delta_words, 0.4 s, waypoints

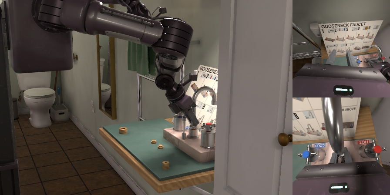R 173 405 1308, 51 82 24, 41 0 -91, 16. L 100 171 1539, 65 75 15, 22 1 -98, 34. Base. Camera 522, 0 23 97, 100 1 0

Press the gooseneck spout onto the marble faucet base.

R left 1 down 9 tipaway 0 close 16 L right 0 B500500500
